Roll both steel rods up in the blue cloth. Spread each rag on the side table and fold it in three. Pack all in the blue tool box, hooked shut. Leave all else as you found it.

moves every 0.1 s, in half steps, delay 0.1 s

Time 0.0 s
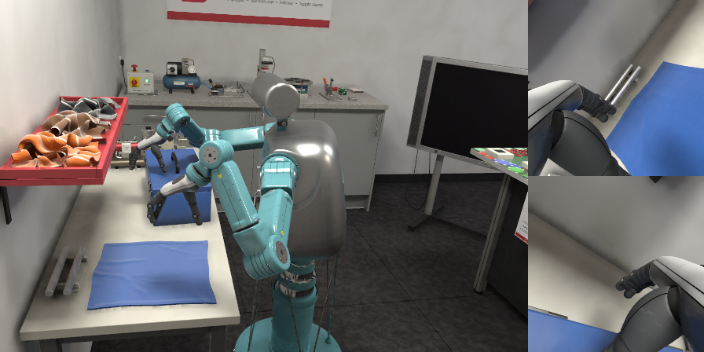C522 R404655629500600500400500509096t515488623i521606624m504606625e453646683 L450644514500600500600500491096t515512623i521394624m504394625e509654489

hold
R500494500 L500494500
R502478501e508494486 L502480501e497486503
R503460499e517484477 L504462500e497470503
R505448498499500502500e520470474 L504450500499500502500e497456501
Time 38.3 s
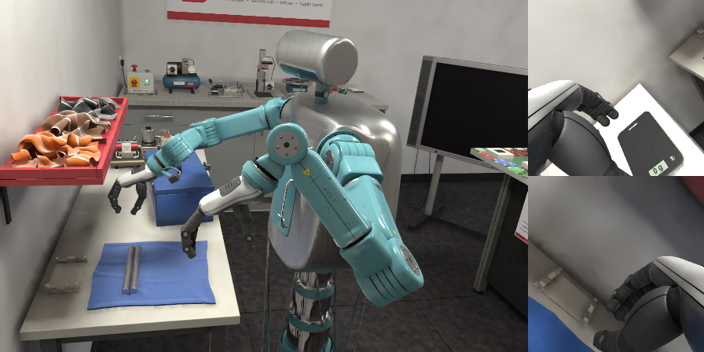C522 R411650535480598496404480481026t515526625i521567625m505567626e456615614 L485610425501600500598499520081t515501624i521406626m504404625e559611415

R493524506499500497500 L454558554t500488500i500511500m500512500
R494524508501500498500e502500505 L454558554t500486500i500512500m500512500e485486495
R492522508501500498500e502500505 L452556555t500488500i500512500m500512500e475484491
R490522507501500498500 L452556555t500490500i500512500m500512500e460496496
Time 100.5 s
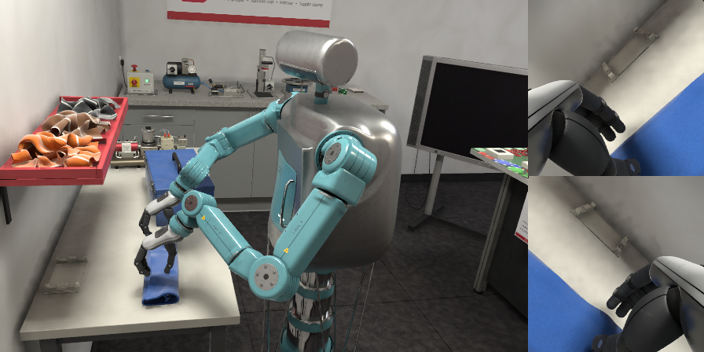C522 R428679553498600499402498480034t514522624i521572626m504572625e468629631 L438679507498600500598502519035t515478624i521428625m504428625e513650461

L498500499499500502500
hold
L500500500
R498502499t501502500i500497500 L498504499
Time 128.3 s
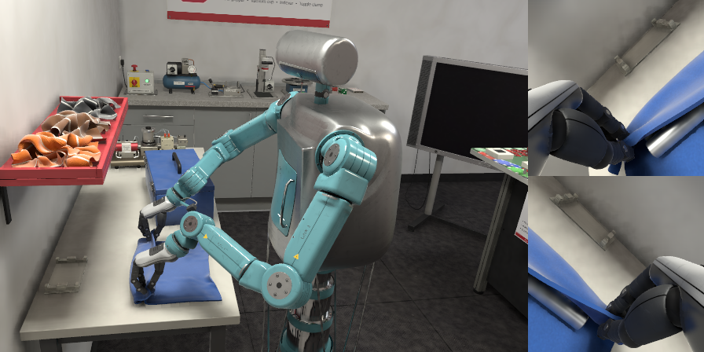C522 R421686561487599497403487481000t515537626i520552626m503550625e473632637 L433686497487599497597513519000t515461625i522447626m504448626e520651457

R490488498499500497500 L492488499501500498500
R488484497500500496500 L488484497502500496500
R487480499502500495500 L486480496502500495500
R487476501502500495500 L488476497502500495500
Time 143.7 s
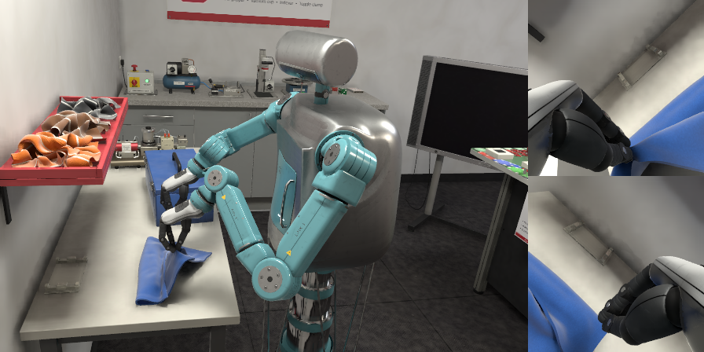C522 R440660556493600498402493481000t514545623i523549625m504549624e470630634 L449660508494600499598506519000t513461625i518450625m503450625e515652465

R496494498 L496494498
R498498499
L500498500m501504498
hold
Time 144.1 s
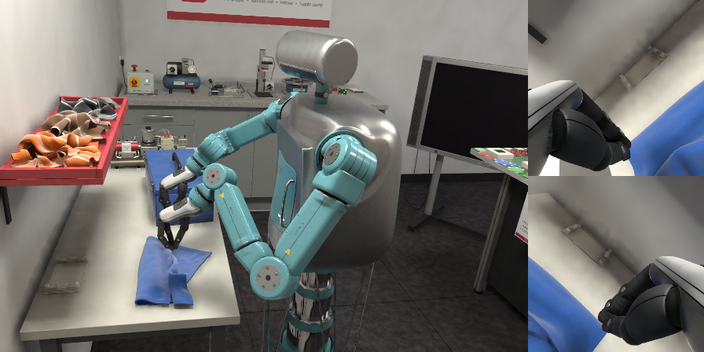C522 R439659556493600498402493481000t514545623i523549625m504549624e469630633 L449659508494600499598506519000t512459624i518452625m504452624e514651465

Lt504488496i502505497m501501499
Li502505498
Lt504485494i502508496m500503498
Lt504482493i500512495m500505498
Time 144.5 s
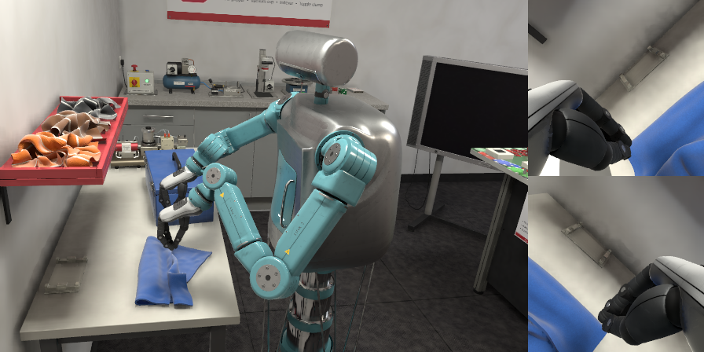C522 R439659556493600498402493481000t514545623i523549625m504549624e469630633 L449659508494600499598506519000t514458624i520450625m504451625e514651465

R504502502t503513494i497491495m500497498 L502502501t503484494i499510496m500504498
R512508503t502501498i498499498m500505500 L505508498t502496498i499500499m500495500
R523516503501500498500t501486501i499514500m500511501 L510516493t501513501i500488501m500486501
R534522502t501479502i500518501m500516501 L515524491501500498500t502518501i500482501m500481502
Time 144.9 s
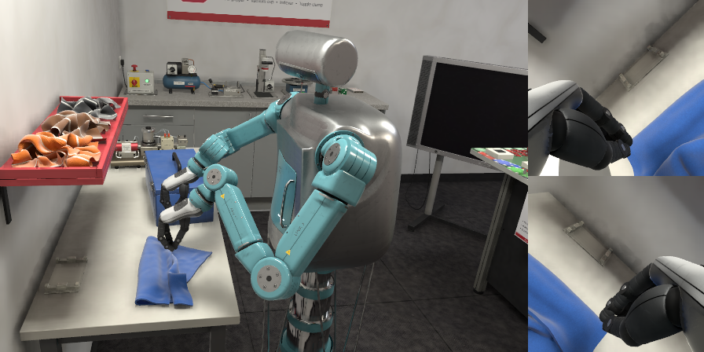C522 R441660556494600498402493480000t514544622i522552625m504552624e470630634 L449660507494600499598506519000t514457623i521449625m504449624e515652465

R542528503502500496500t501480502i500514501m500514501 L518530488t501519501i500485501m500487500
R549534504i499510500m500511500e515516505 L521534487499500497500i499489500m500490500
R552538506502500496500e517516505 L522536486500500496500
R555538504502500496500 L524538486i500497499
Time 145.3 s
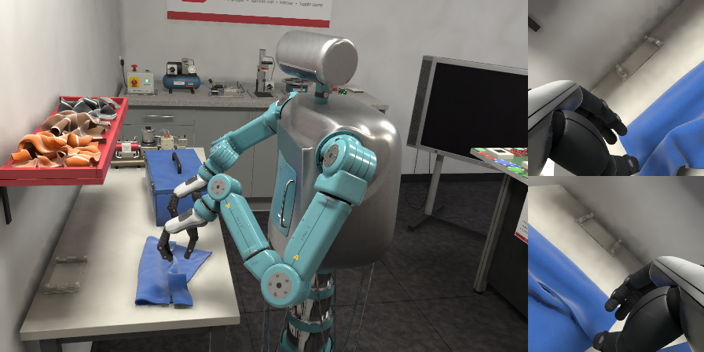C522 R450666557495600499402495480029t515524624i521568625m504568625e473633635 L453666505495600499598505519029t515476624i521432626m504432625e521654462

R552536506502500496500 L522536486501500498500
R544530504 L518530488501500498500
R533524504501500498500 L515524491
R523516502 L511516494501500498500
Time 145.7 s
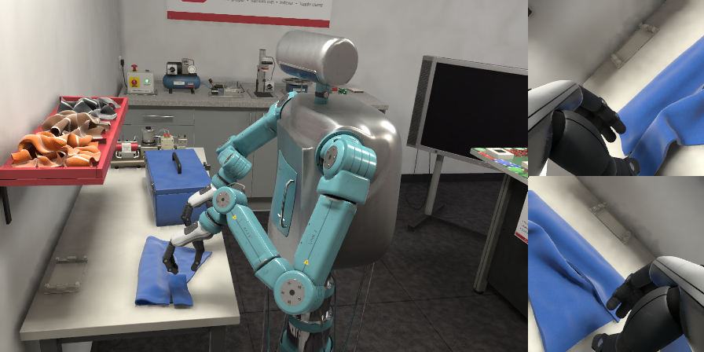C522 R460673558497600500402497480032t515523624i521570625m504570625e478638635 L457673502497600499598503519032t515477624i521430625m504430625e528655458

R515510500501500498500 L506510496
hold
R502502501 L501502498
hold
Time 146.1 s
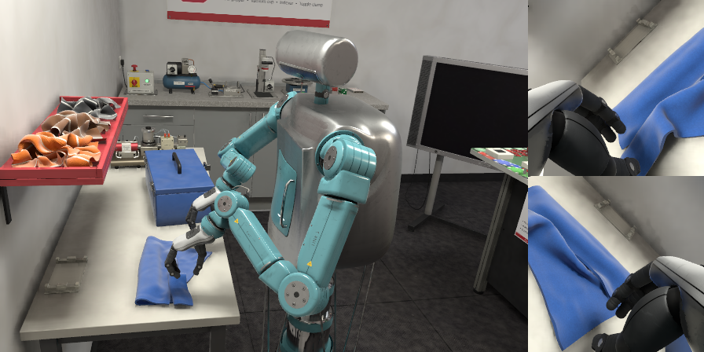C522 R463675558498600500402498481032t515523624i521570625m504570625e479640635 L459675502498600500598502519032t515477624i521430625m504429625e530655457

hold
R496502494500504500500
R495504487500510500500
R494510480500514500500
R493516475500518500500
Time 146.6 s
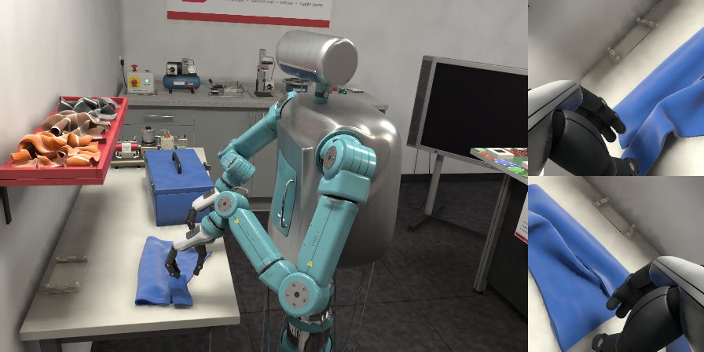C522 R462676557498600500401499484032t515523624i521570625m504570625e479641633 L459675501498600500598502519032t515477624i521430625m504429625e530655457

R492524474500522500500
R493530477499526502500
R495536481499526502500e508520462
R496538485500524500500
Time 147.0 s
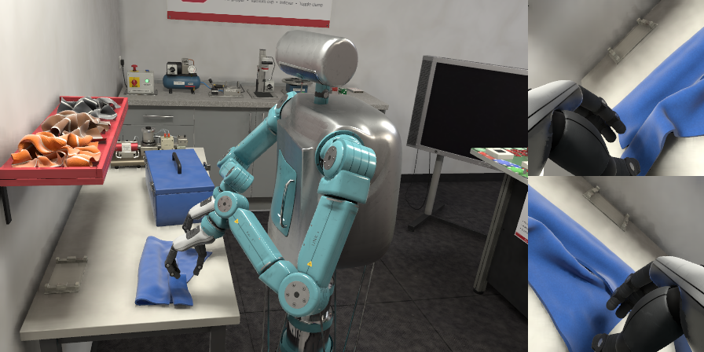C522 R461680552498600500400498499032t515523624i521570625m504570625e480646624 L459675501498600500598502519032t515477624i521430625m504429625e530655457

R496538489500518500500
R498536495500512500500
R501528498500508500500
R501520498
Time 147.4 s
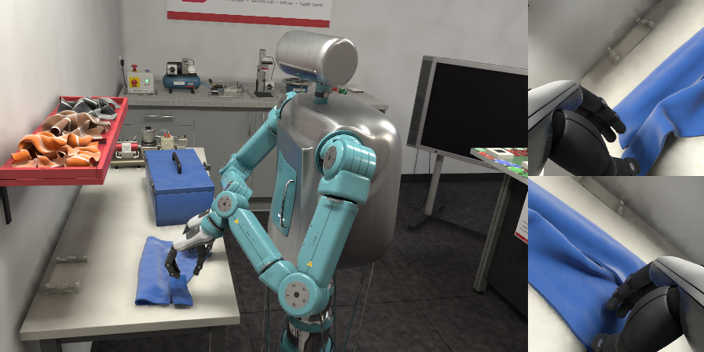C522 R460688550498600501401498513032t515523624i521570625m504570625e483649619 L459675501498600500598502519032t515477624i521430625m504429625e530655457

hold
R500504500
hold
hold
hold
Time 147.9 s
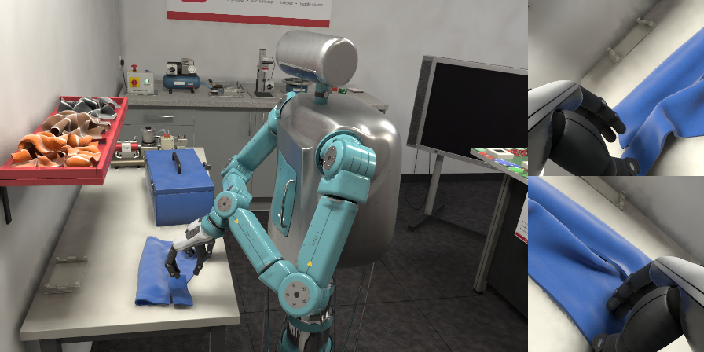C522 R460691550498600501401498515032t515523624i521570625m504570625e484650619 L459675501498600500598502519032t515477624i521430625m504429625e530655457

R500502500
R500504500
R500508500
R500508500
hold
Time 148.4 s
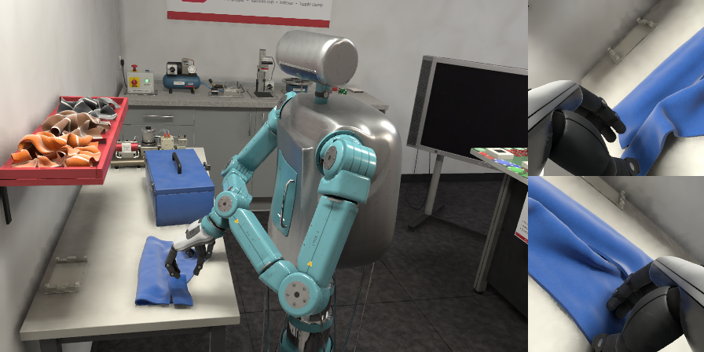C522 R460692550498600501401498515032t515523624i521570625m504570625e484650619 L459675501498600500598502519032t515477624i521430625m504429625e530655457

Ri501501500
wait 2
R499506502t500505500i500496500m500496500
R497506503
R495506502m500496500
R493506501t500504500i500496500m500496500
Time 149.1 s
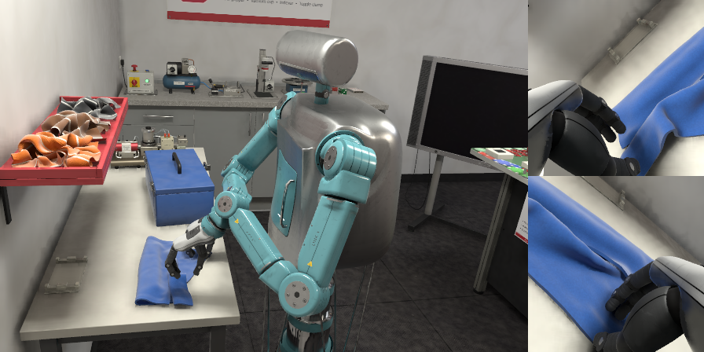C522 R460692550498600500401498515026t515526624i521567625m504567625e484650619 L459675501498600500598502519032t515477624i521430625m504429625e530655457

R493506501t501504500i500496500m500496500
R495506502t501504500m500496500
R495506502t501504500i500497500m500496500
R495506502t500504500i500497500m500496500
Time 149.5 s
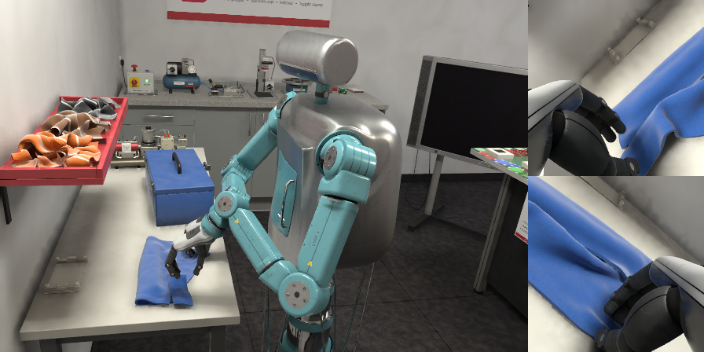C522 R459692550498600500401498515018t515529624i521562625m504562625e484650619 L459675501498600500598502519032t515477624i521430625m504429625e530655457

R493506501t500504500i500497500m500496500
R493508501t500505500i500497501m500496501
Rt500505500i500497501m500496501
R499506502500500500500t500505500i500497501m500496501
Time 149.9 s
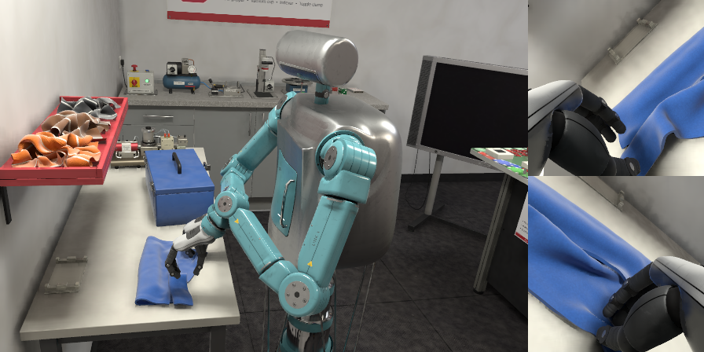C522 R457692550498600500401498515009t515533624i521558625m504557625e483649619 L459675501498600500598502519032t515477624i521430625m504429625e530655457

R499508502t500505500i500495500m500495500
Rt500506500i500494500m500494500
Rt501503499i500494499m500494499
Rt501502499i500493498m500494499
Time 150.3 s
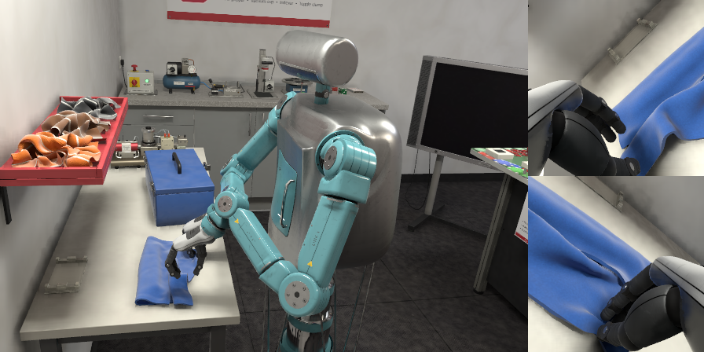C522 R457691550498600500401498515003t514535626i521553626m504553626e483649619 L459675501498600500598502519032t515477624i521430625m504429625e530655457

Rt501507498i500496499m500498499
Rt501512497i500495498m500498498
R504508502t501516496i499493497m500497498
R504504502t502522493i499489495m501495497
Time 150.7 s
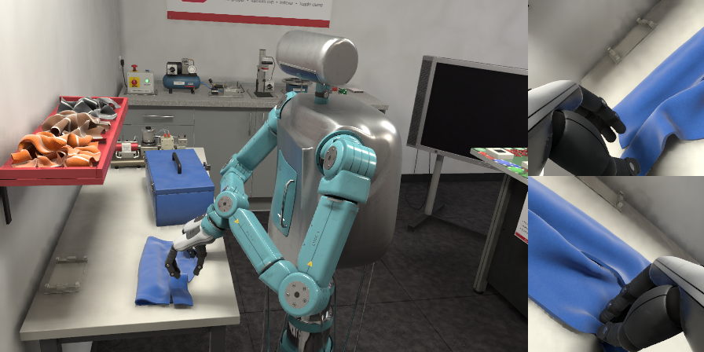C522 R457691550498600500401498515001t515535625i521551626m504551625e483649619 L459675501498600500598502519032t515477624i521430625m504429625e530655457

R503496503500498500500t503529489i498484493m501492496
R504490506500496500500t504530487i498482491m501491495
R504486506501492498500
R503488508501490498500
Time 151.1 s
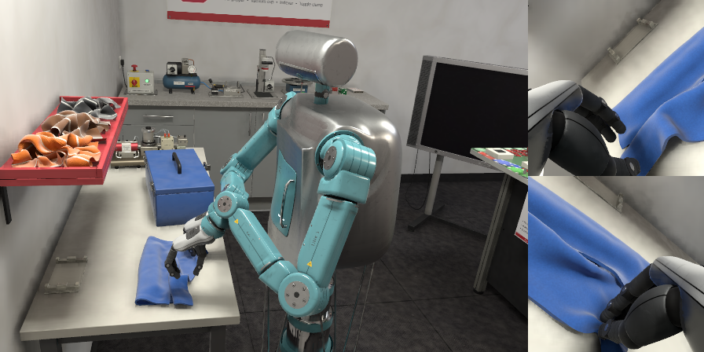C522 R457690551498600500401498513000t514537625i520551626m504551625e483649620 L459675501498600500598502519032t515477624i521430625m504429625e530655457

R501494512500486500500
R502498516500484500500
R501500518500484500500
R500500520500484500500
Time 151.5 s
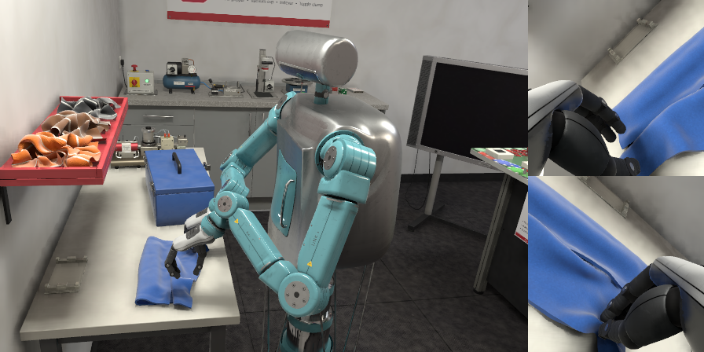C522 R458689554499600500400499503000t514538625i520552626m504551625e482647625 L459675501498600500598502519032t515477624i521430625m504429625e530655457

R502500521500482500500
R501500522500482500500
R501500527500484500500
R501500527500486500500
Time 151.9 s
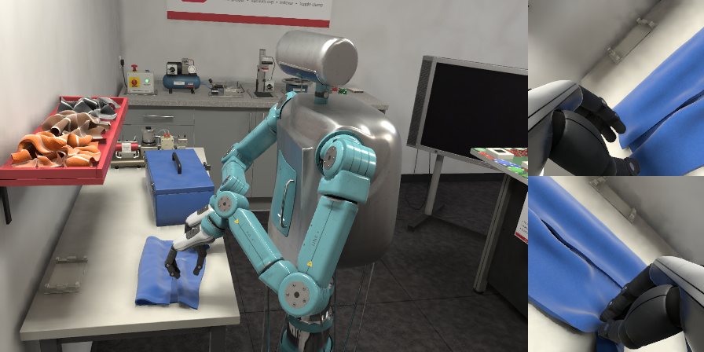C522 R458689558498600500401499490000t514538625i520552626m504551625e483644633 L459675501498600500598502519032t515477624i521430625m504429625e530655457

R500500524500488500500
R501500518500490500500
R501500513500494500500e498484519
R500500509500496500500
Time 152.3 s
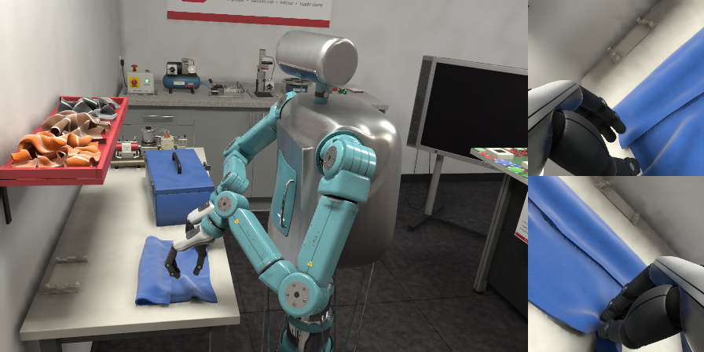C522 R458689563498600500402498482000t514538625i520552626m504551625e484640640 L459675501498600500598502519032t515477624i521430625m504429625e530655457

hold
hold
hold
L505506504
L512510507
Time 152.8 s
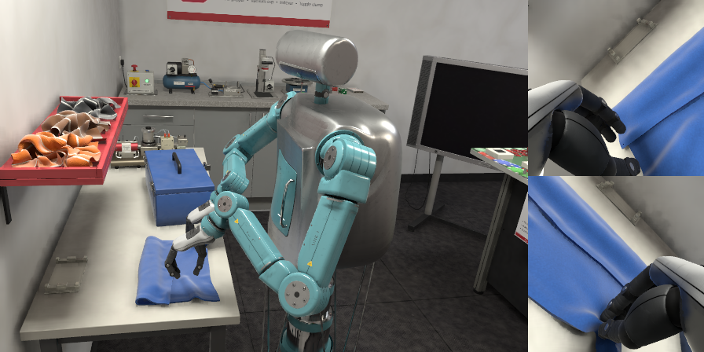C522 R458689563498600500402498481000t514538625i520552626m504551625e483638642 L459675501498600500598502519032t515477624i521430625m504429625e530655457

L520518513
L524522515e515506500
L525530518501500498500
L525534518
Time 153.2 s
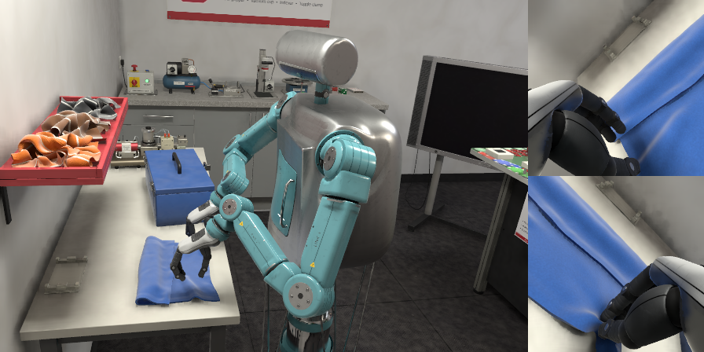C522 R458689563498600500402498481000t514538625i520552626m504551625e483639642 L462678504498600500598502519032t515477624i521430625m504429625e533656457

L525536518
R500500500 L524538515
L517534512
L512530507
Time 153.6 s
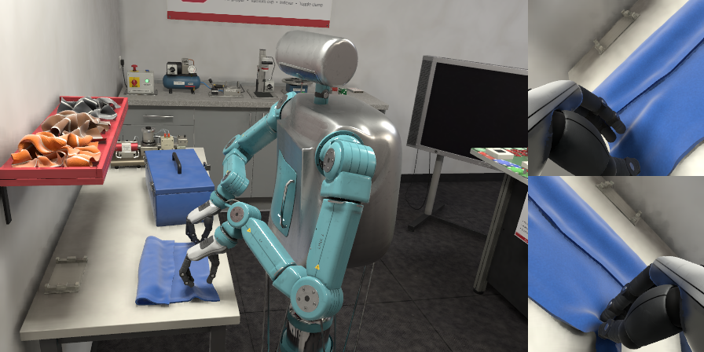C522 R458689563498600500402498481000t514538625i520552626m504551625e483639642 L468686507499600500598501519032t515477624i521430625m504429626e539658458

L508522506
L505514502
L504506502
hold
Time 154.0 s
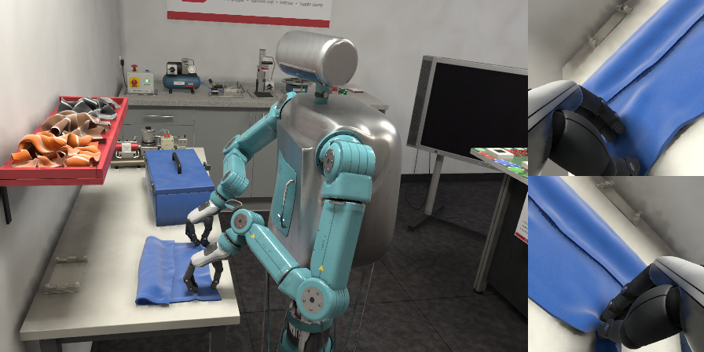C522 R458689563498600500402498481000t514538625i520552626m504551625e483639642 L469691509498600500598502519032t515477624i521430625m504429625e541659459

hold
hold
L500502500
L500504500
L500506500
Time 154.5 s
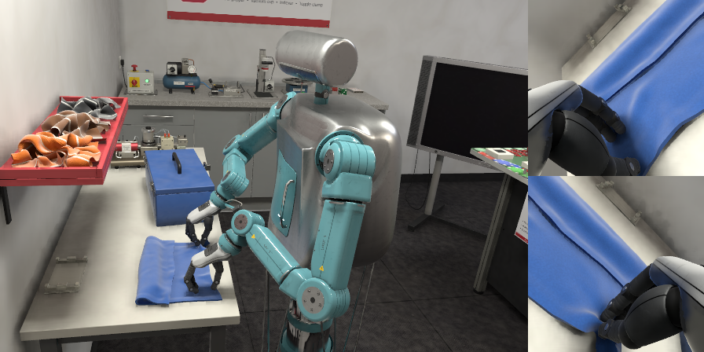C522 R458689563498600500402498481000t514538625i520552626m504551625e483639642 L470691509499600500598501519032t515477624i521430625m504429625e542659459

L500508500
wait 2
Lt500497500i500502500m500503500
L498506499t500495500i500504500m500505500
L496506500
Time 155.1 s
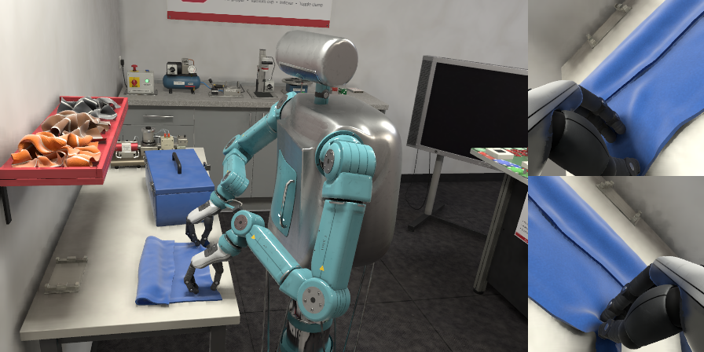C522 R458689563498600500402498481000t514538625i520552626m504551625e483639642 L470691509498600500598501520030t515476624i521431625m504431625e542659459

L494504499t500495500i500504500m500505500
L495506498t500495500i500504500m500505500
L495506498i500504500m500505500
L495504498t501495500i500504500m500505500
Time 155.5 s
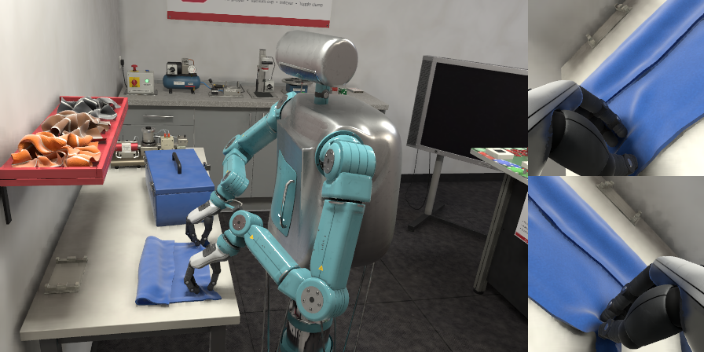C522 R458689563498600500402498481000t514538625i520552626m504551625e483639642 L468691509499600500598501520020t515472624i521436625m504437625e541659459

L494506499t501495500i500504500m500505500
L494506499t500495500i500504500m500505500
L495506498t500495500i500504500m500505500
L495506498t500495500i500504500m500505500
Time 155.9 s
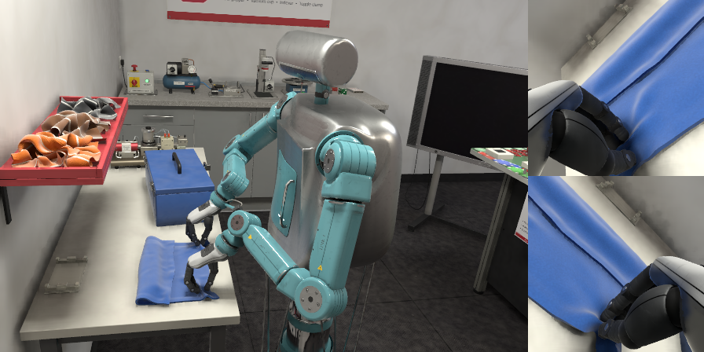C522 R458689563498600500402498481000t514538625i520552626m504551625e483639642 L467691508499600500598501520010t515467625i521441625m504443625e540659459

Lt500494500i500504500m500505500
L498506499t500493499i500504500m500505500
Lt500493499i500504500m500505500
Lt500497499i500505500m500506500
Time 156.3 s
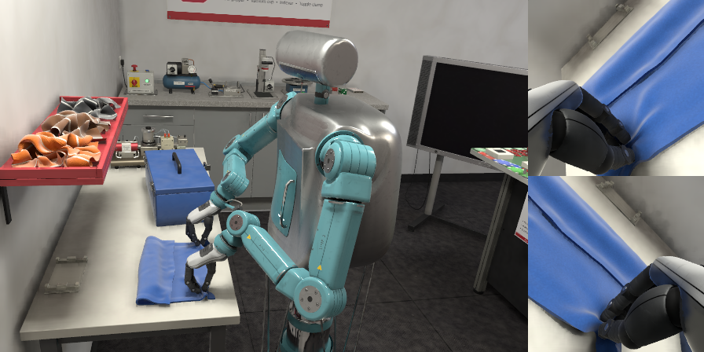C522 R458689563498600500402498481000t514538625i520552626m504551625e483639642 L467691508499600500598501520003t515464625i521445625m504448626e540659459

Li500505499m500501499
Li500506499
L502506501i500506499
Lt501494498i500502499m501503499
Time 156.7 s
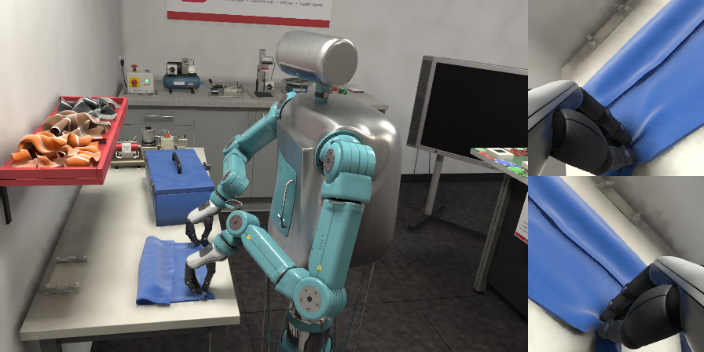C522 R458689563498600500402498481000t514538625i520552626m504551625e483639642 L466691508498600500598502520002t515465625i521448626m504448625e540659459

Lt501490497i499504498m501504499
R500498500t505533484i499478489m501490494 L501502498t502482494i499508496m501507498
R498496499t505534483m501489494 L501496498t503472489i498515493m501510496
R496492498 L501490498t505464484i498519490m501512494
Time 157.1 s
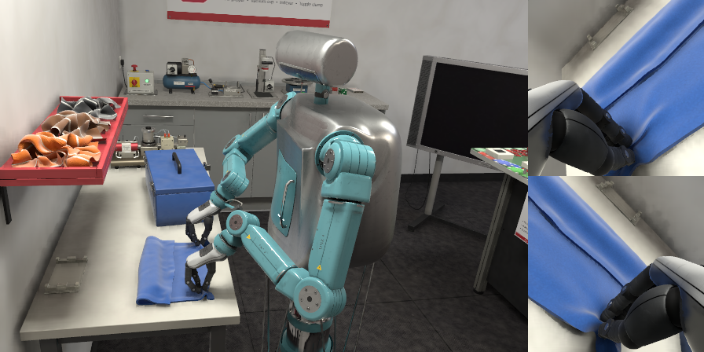C522 R458689563498600500402498481000t515538625i520552626m505551625e483639642 L466691508498600500598502520000t514465625i521450625m504449625e540659459

R496492498i498478489 L500484500t504463483i497519489m500512493
R498492499 L498482499m499512493
R497492501 L498482499i497521489
R497492501 L498486499
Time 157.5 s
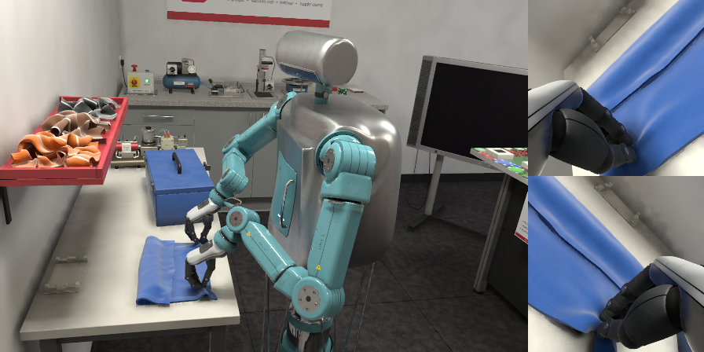C522 R458687563498600500402498481000t516538625i522551626m508551625e483638642 L466688508499600500598501519000t516463625i521450625m506450626e539659459

Lt504465483
R498498499 L500498500498500499500
hold
hold
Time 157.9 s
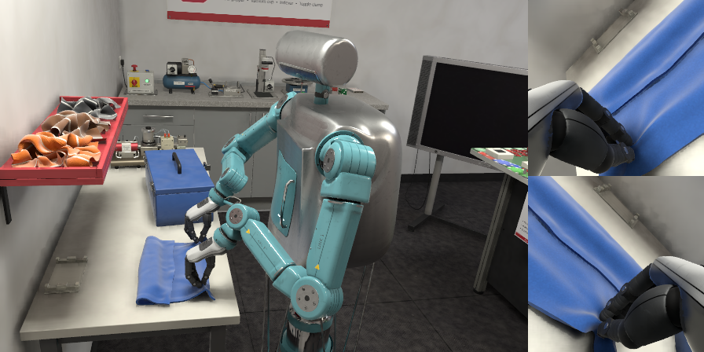C522 R457686563498600500402498481000t516538625i522551626m508551625e482638642 L466687508499600499598501519000t515463625i521450625m504452625e538659460

hold
R498496499 L498496499
R496492498498498499500 L494492499
R494486499 L492486499
R492484499500500500500 L490482498499500502500
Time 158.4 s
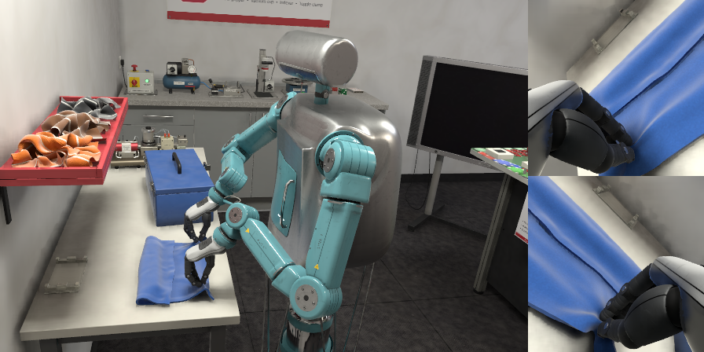C522 R457685563498600500402498480000t516538625i522551626m508551625e482638642 L466686508499600499598501519000t515463625i521450625m504452625e537659460

R488480497 L487478499
R486478496499500502500 L486476498
R486476498 L486476498
R486478498 L484476497501500503500
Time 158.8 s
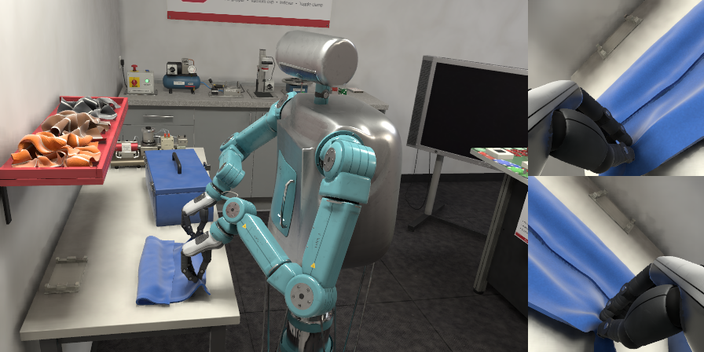C522 R454681562498600499402498480000t516538625i522551626m508551625e480636641 L463681507498600499598502519000t515463625i521450625m504452625e534658460

R484478497 L484476497
R482478496 L484478497
R482480496 L484480497
R482480496499500502500 L482480496
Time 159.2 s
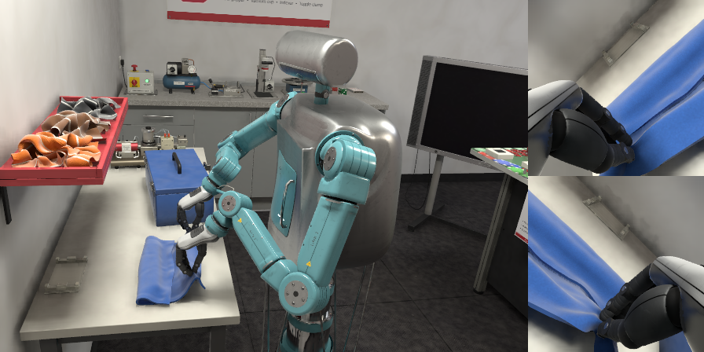C522 R451676562498600499402497480000t516538625i522551626m508551625e478635641 L460676507497600500598503519000t515463625i521450625m504452625e531657461

R482480496e486486498 L482480496499500502500
R480482496 L480480496
R480482496 L478480495
R478482495 L478482495
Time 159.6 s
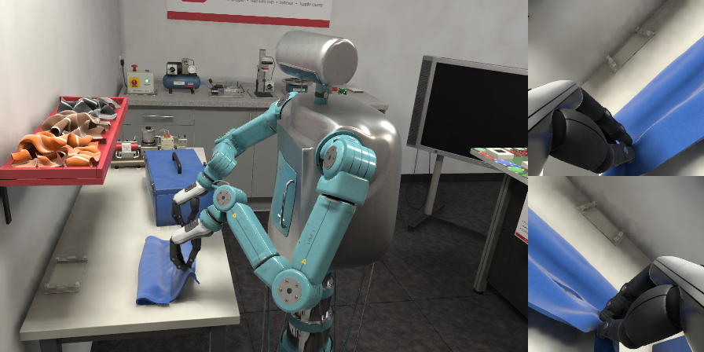C522 R447672561497600499402497480000t516538625i522551626m508551625e475632640 L456672506496600499598504519000t515463625i521450625m504452625e526656462

R478482495 L478484495
R478482495 L477484497
R478482495 L477482497e476488500
R477482497 L480482496e477488498
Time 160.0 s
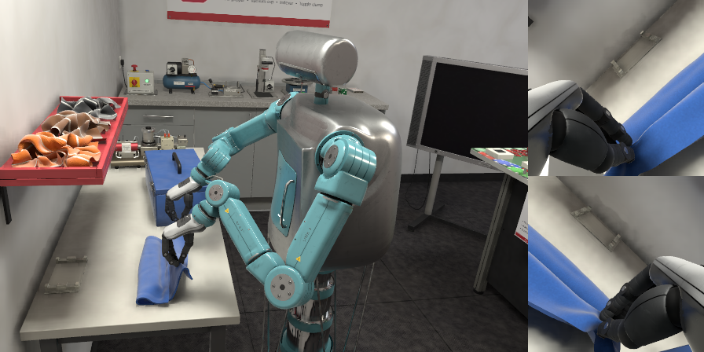C522 R443668560497600499402497480000t516538625i522551626m508551625e473630639 L451669505496600499598504519000t515463625i521450625m504452625e522655463

R477480497 L481484494e480488500
R480480496 L482484496
R482480496 L484482497
R482480496 L486484498
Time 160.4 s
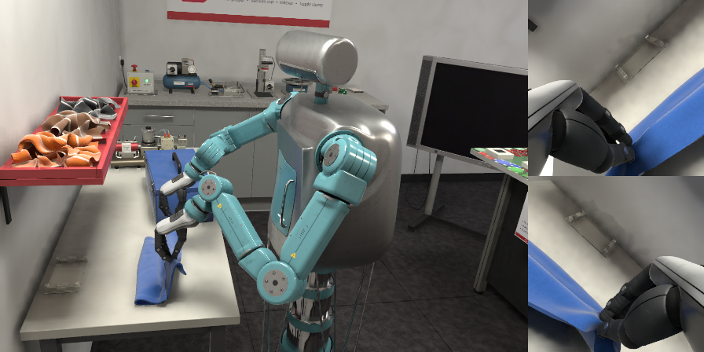C522 R438664559497600499402497480000t516538625i522551626m508551625e471628637 L447665504496600499598504519000t515463625i521450625m504452625e518652463

R482478496 L486484498
R482478496 L486484498
R486480498 L488486497
R489484500 L493488497
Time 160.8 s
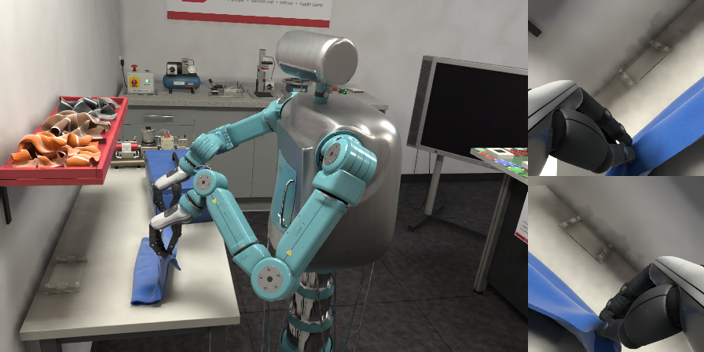C522 R434660558497600499402497480000t516538625i522551626m508551625e469626636 L444662504496600499598504519000t515463625i521450625m504452625e514651463

R492488499 L495490498
R496492498 L496494500
R498494499
L500498500
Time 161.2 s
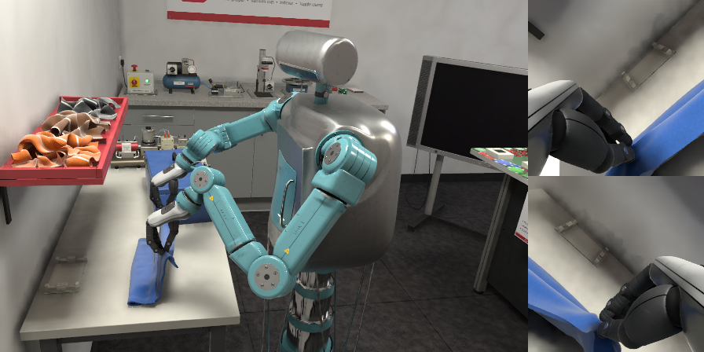C522 R432658558497600499402497480000t516538625i522551626m508551625e468625635 L442660503496600499598504519000t515463625i521450625m504452625e513650464

hold
hold
hold
hold
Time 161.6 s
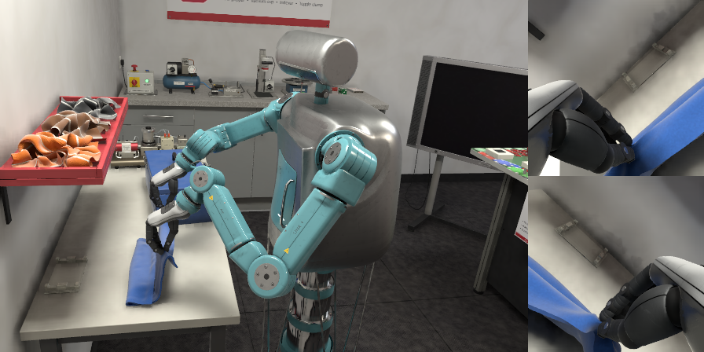C522 R432657558497600499402497480000t516538625i522551626m508551625e467625635 L442659503496600499598504519000t515463625i521450625m504452625e513650464

hold
hold
hold
hold
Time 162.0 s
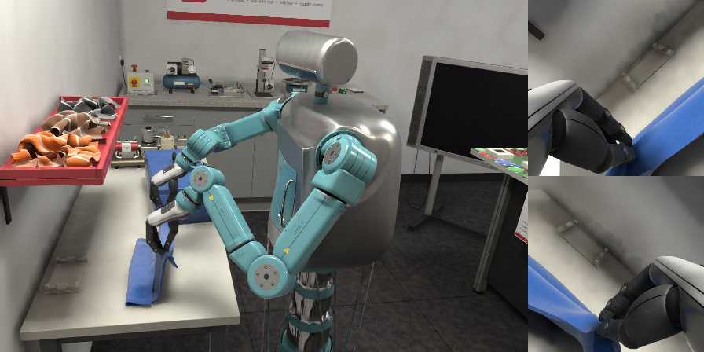C522 R432657558497600499402497480000t516538625i522551626m508551625e467625635 L442659503496600499598504519000t515463625i521450625m504452625e513650464

hold
hold
hold
hold
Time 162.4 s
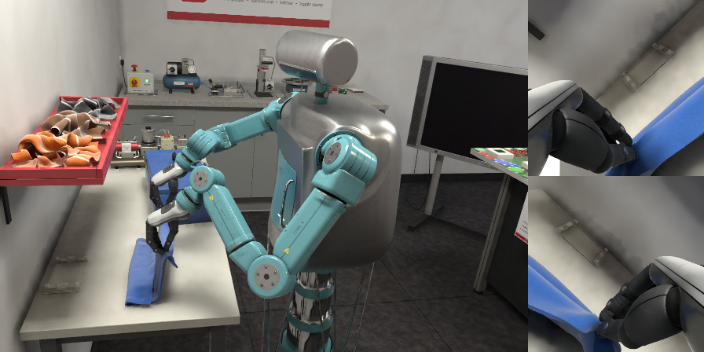C522 R432657558497600499402497480000t516538625i522551626m508551625e467625635 L442660503496600499598504519000t515463625i521450625m504452625e513650464

hold
hold
hold
hold
